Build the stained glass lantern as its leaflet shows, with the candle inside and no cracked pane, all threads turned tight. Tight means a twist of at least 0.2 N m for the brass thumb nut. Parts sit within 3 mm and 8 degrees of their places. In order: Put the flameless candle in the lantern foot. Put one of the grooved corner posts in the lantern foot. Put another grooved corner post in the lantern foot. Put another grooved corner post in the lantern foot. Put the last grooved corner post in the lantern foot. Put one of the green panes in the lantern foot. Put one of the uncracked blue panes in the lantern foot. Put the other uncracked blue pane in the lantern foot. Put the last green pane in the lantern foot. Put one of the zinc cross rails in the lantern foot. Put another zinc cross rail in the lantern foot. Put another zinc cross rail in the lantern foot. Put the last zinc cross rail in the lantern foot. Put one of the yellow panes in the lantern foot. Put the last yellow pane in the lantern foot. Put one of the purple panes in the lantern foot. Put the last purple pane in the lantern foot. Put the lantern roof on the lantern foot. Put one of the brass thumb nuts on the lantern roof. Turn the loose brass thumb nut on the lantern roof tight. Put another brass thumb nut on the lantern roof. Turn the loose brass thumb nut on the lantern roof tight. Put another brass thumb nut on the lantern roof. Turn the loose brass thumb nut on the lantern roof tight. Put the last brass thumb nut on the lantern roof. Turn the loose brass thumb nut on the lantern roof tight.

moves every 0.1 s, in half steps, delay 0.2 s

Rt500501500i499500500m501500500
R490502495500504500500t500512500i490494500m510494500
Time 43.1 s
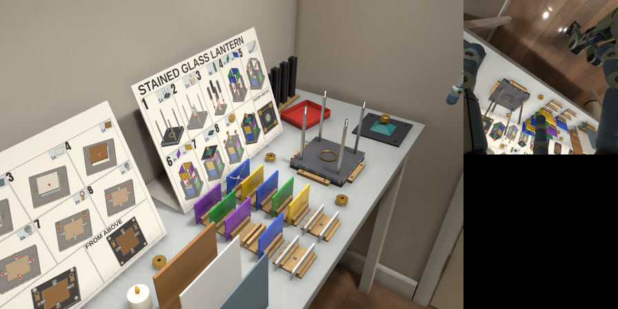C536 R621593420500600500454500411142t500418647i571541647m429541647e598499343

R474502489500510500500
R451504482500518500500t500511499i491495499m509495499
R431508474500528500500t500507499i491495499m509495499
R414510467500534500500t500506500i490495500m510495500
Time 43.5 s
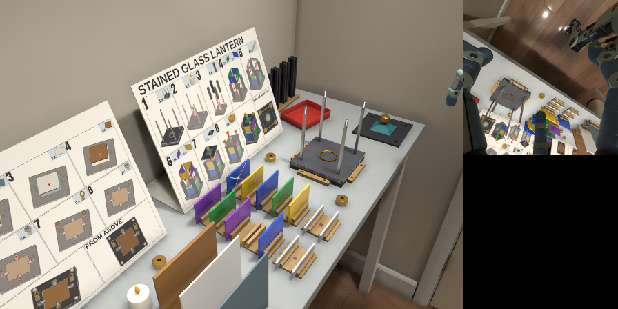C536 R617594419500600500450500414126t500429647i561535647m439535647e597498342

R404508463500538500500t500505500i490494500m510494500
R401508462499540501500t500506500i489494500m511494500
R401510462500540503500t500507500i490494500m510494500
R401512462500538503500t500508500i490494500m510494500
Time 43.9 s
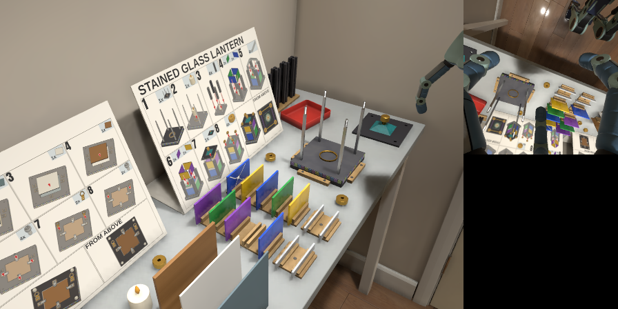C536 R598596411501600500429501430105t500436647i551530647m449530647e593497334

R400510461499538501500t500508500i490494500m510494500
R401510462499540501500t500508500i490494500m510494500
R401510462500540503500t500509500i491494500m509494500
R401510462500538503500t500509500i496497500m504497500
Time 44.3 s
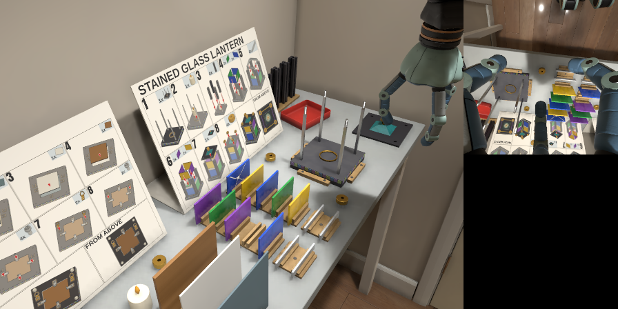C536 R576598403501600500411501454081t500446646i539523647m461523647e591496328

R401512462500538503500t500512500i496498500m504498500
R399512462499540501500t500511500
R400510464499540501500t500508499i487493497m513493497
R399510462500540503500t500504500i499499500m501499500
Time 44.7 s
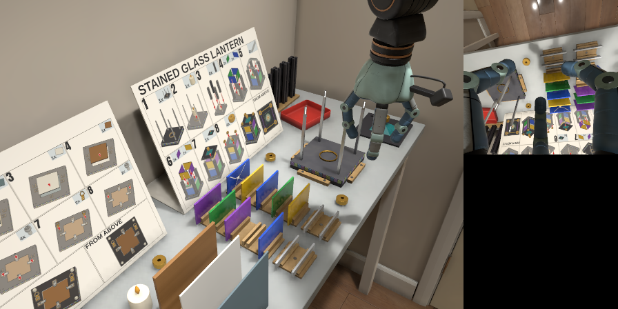C536 R555600394501600500402501482062t500458647i533519647m467519647e589496326

R401512462500540503500t500511498i487493496m513493496
R400512461500540503500t500501500i505503501m495503501
R399512462500540503500
R399510462500540503500t500495501
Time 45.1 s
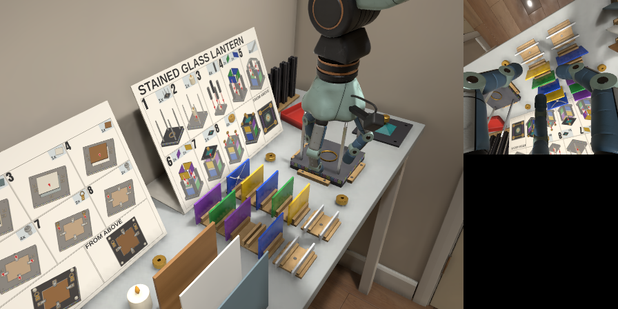C536 R533603386501600500401501513043t500468646i524514645m476514645e585497329

R400512464499540501500
R399512462499540501500
R400512464500538503500
R400512464500538503500
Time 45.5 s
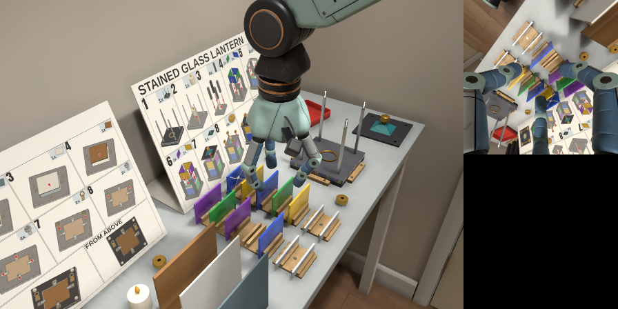C536 R511605377501600500409501542055t500464646i530518646m470518646e575501333

R399512462500540503500
R399512462500540503500
R401512462499540501500
R401512462499540501500
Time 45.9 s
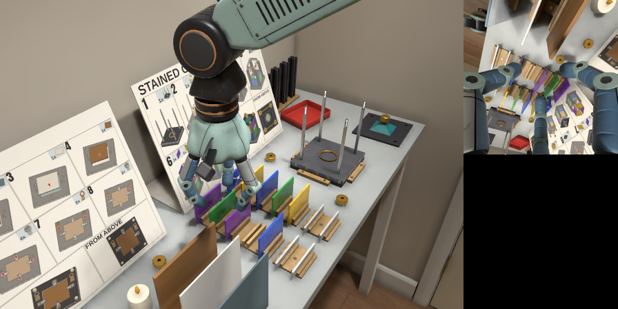C536 R489607369501600500426500567055t500464646i531518646m469518646e562507336

R400512464500538503500
R403518464501538501500
R408530467501536501500
R424550472500530503500
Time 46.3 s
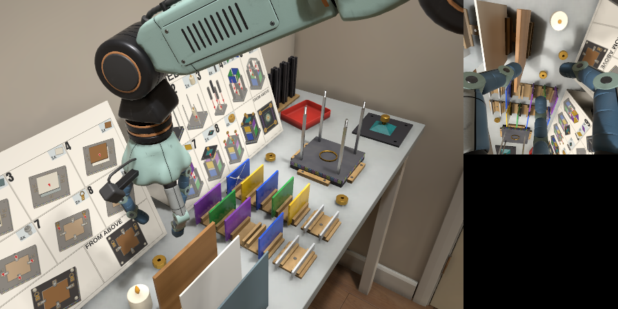C536 R467610360501600500449500586055t500464646i531518646m469518646e547518336

R444572480500522503500
R469584490500514503500
R489586497
R499572501
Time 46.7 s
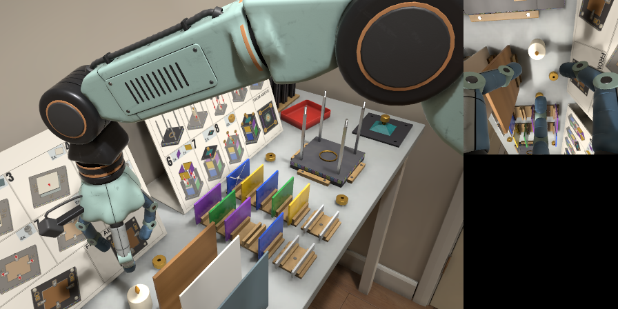C536 R453622354501600500468500595055t500464646i531518646m469518646e534532335

R500550503
R500528500
hold
R500502500
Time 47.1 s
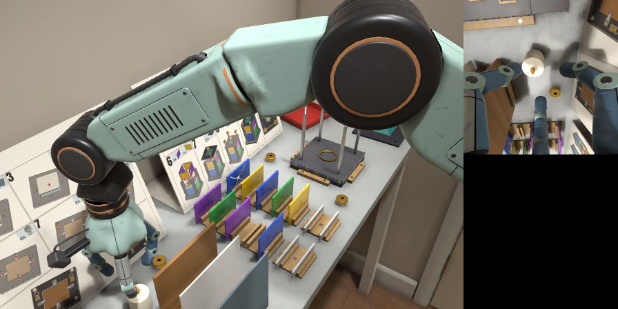C536 R452636354500600500469500595055t500464646i531518646m469518646e529538336

hold
hold
R506506497
R513516491
R513526488
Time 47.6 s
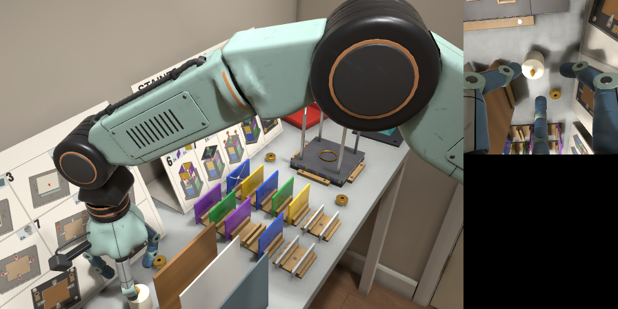C536 R452636354500600500469500595055t500464646i531518646m469518646e529539336

R507534493
R503536497
R500532500
R500522500
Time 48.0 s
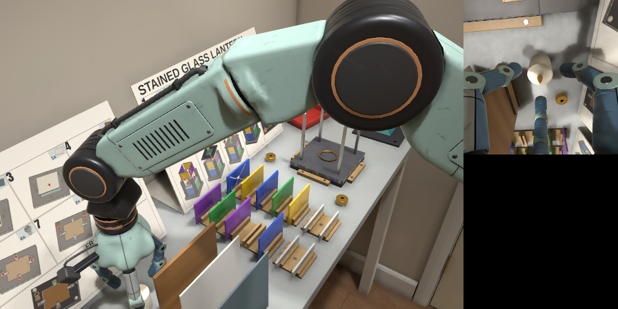C536 R454642352500600500469500595055t500464646i531518646m469518646e529539336

hold
R500502500
Rt500504500i496498500m504498500
hold
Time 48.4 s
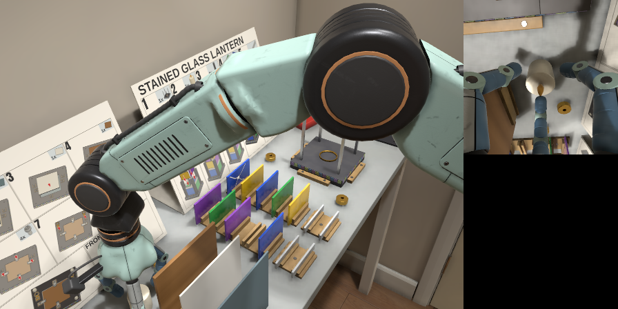C536 R454647352500600500469500595055t500464646i531518646m469518646e528541336

Rt500504500i496498500m504498500
Rt500504500i496498500m504498500
Rt500504500i496498500m504498500
Rt500504500i496498500m504498500
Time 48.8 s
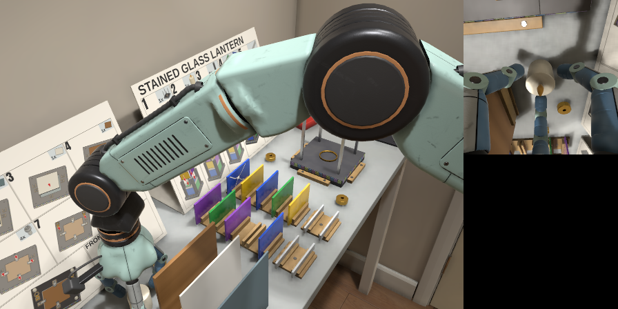C536 R454647352500600500469500595047t500468646i527516646m473516646e528541336

Rt500504500i496497500m504497500
Rt500504500i496497500m504497500
Rt500504500
Rt500499500i500499500m500499500
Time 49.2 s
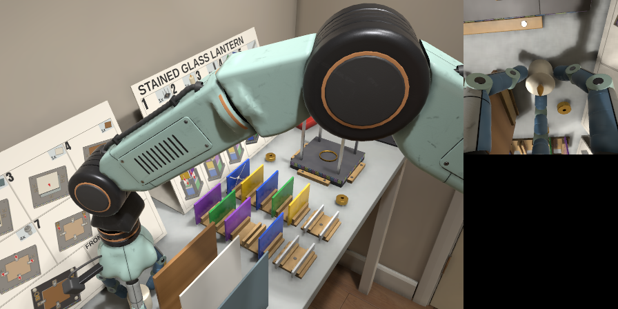C536 R454647352500600500469500595037t500473646i523513646m477513646e528541336

Rt500505498i494496497m506496497
Rt500510496i488493494m513493494
Rt500514495i484491492m517491492
hold
Rt500512495m515491493
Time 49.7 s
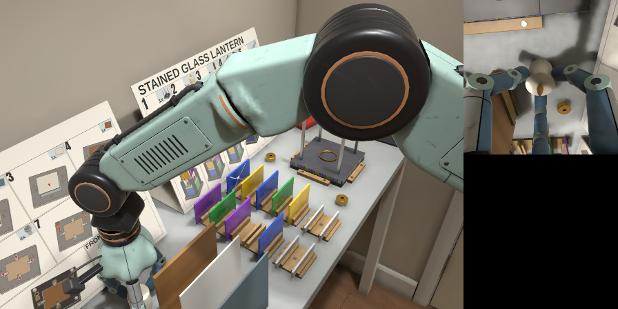C536 R454647352500600500469500595033t500475646i521512646m479512646e528541336

hold
hold
R500482500
R499460499
R494434497
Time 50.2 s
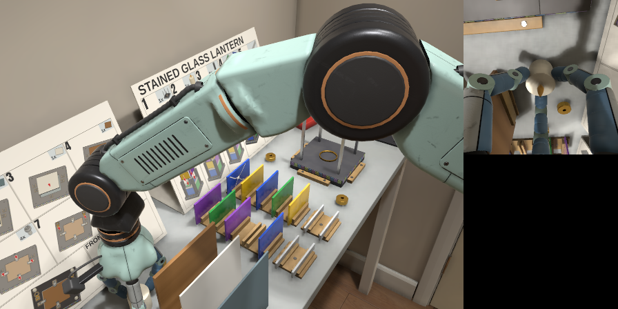C536 R454647352500600500469500595032t500476646i521512646m480512646e528541336

R490416495
R489404494
R490398492
R497396494
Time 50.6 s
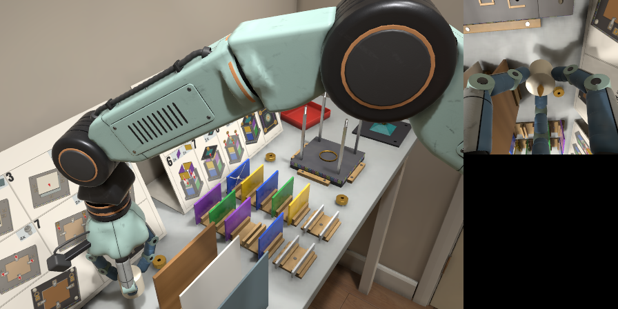C536 R453631351499600500469500595032t500476646i521512646m480512646e531536335

R507398499
R531418504
R556440509
R583464514
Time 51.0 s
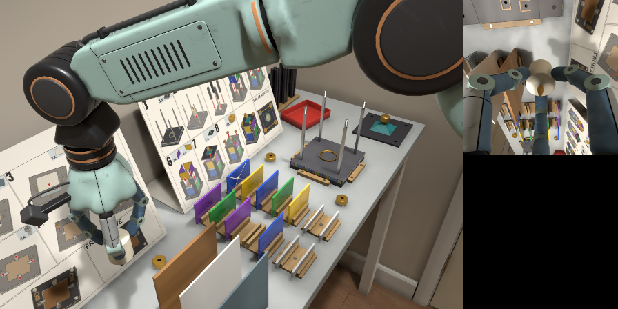C536 R454609351499600500469500595032t500476646i521512646m480512646e536529333

R598482519i484493493m514490493
R605490521
R605492521500500497500
R607492520
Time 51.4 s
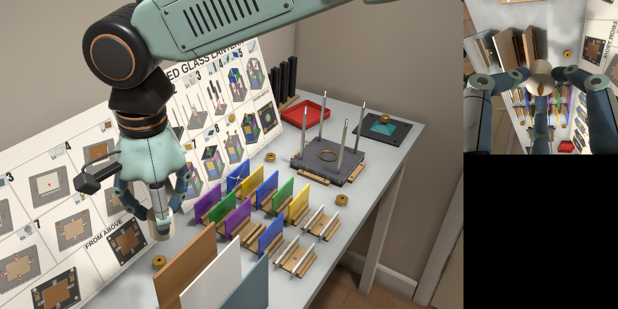C536 R472602354499600500469499595032t500476646i521512646m479512646e550514332

R605492521
R606492522
R605494521
R605494521
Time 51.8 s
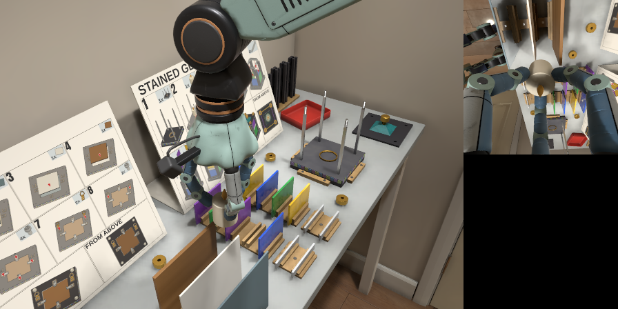C536 R496600359499600500469499595032t500476646i520513646m479512646e568503330

R602494521i486491494m516491493
R595494519
R586494517
R562494514
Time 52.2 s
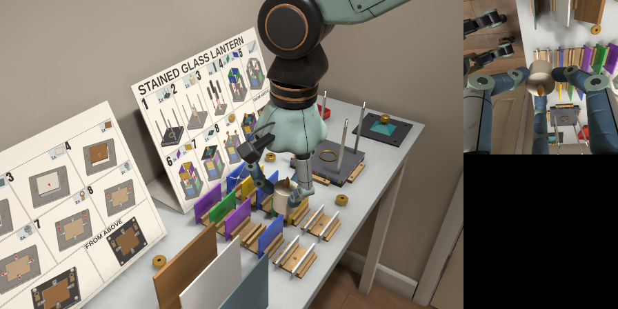C536 R519599363499600500469499595032t500476646i520512646m479512646e584497326

R539496510
R518498505
R506500500
hold
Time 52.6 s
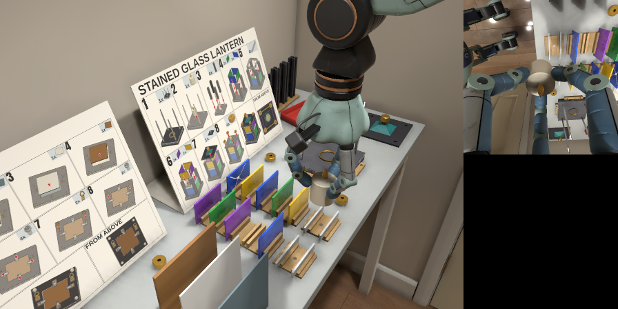C536 R531598366499600500469500595032t500476646i521512646m479512646e593495321

hold
hold
B500498500
B501495500
B502491500
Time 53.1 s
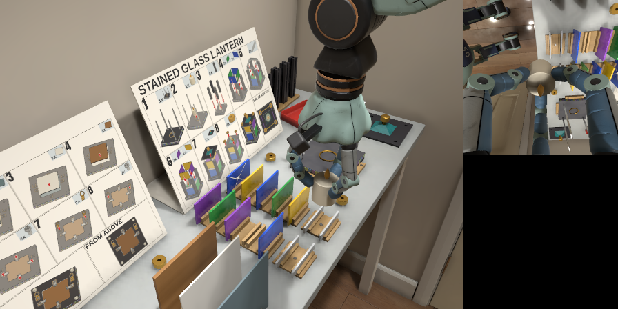C536 R531598366500600500469500595032t500476646i521512646m479512646e593495320

B503488500
B503484500
B504481499
B504478499
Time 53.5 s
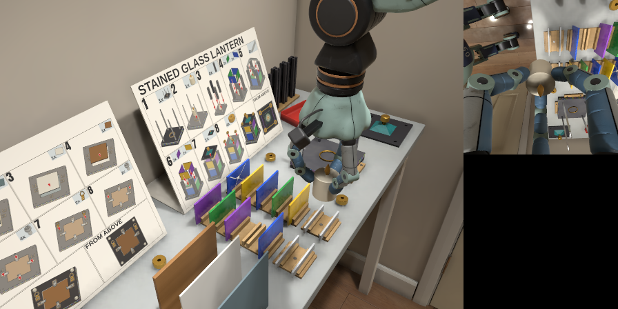C536 R532598369500600500469500595032t500476646i521512646m479512646e594495324

B505475500
B506472500
B506469499
B506468499
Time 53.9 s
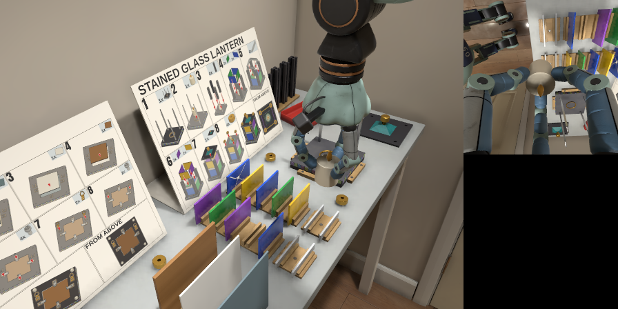C536 R535598378500600500469500595032t500476646i521512646m479512646e596495333

B507466499
B507464500
B507463500
B507462499
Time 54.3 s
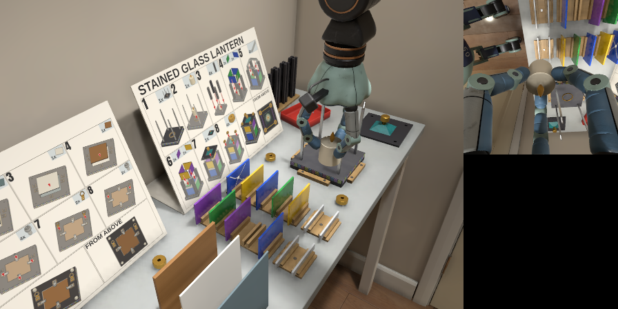C536 R539598393500600500469500595032t500476646i521512646m479512646e600495347

B508462499
B508462499
B508462499
B507462499
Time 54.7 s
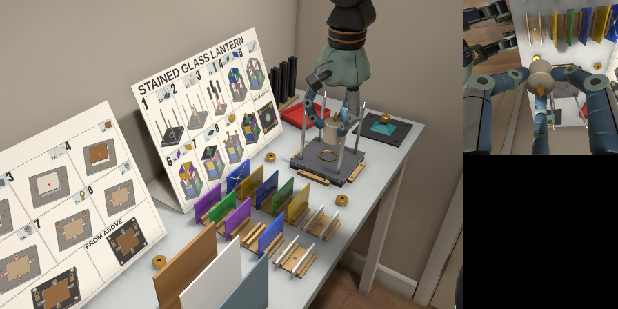C536 R544598409500600500470500595032t500476646i521512646m479512646e605495363

B507464500
B507465500
Ri485492493m515491493 B507467499
B506468499
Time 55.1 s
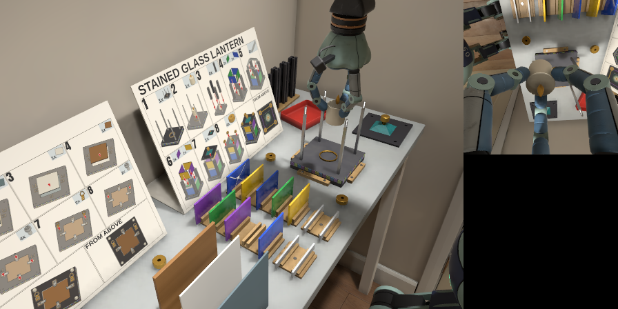C536 R548598424500600500470500595032t500476646i521512646m479512646e610495380

B506470500
B506473500
B505475499
B504478499
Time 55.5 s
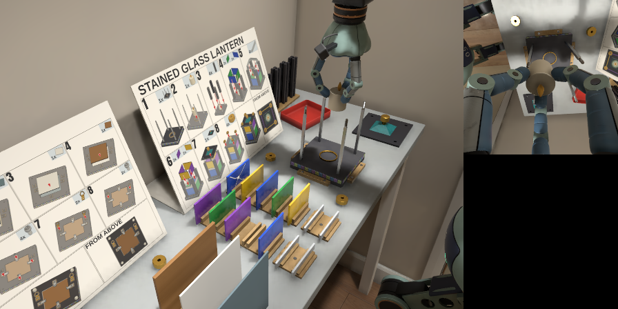C536 R553598440500600500470500595032t500476646i521512646m479512646e614495394

B504481500
B503485500
B502489500
B501492500
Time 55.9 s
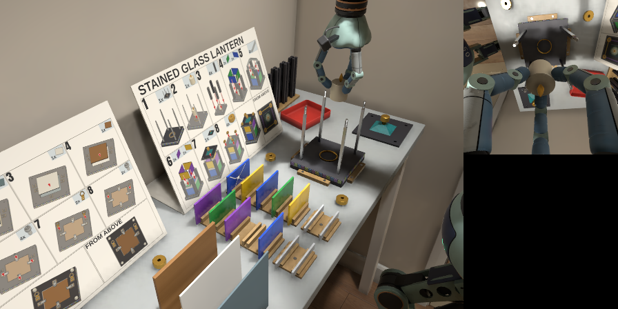C536 R556598450500600500470500595032t500476646i521512646m479512646e616495403

B501495500
hold
hold
hold
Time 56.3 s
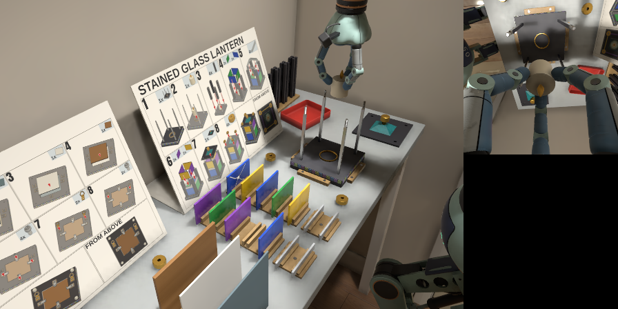C536 R557598453500600500470500595032t500476646i521512646m479512646e618495407

hold
hold
hold
hold
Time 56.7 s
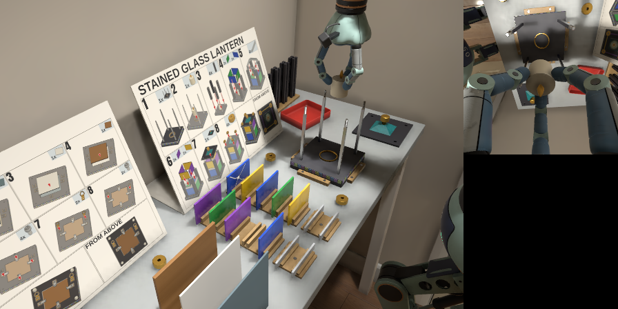C536 R557598453500600500470500595032t500476646i521512646m479512646e618495407

R499506499500494500500
R497510497500490500500
R496512498500490500500
R496510498500490500500
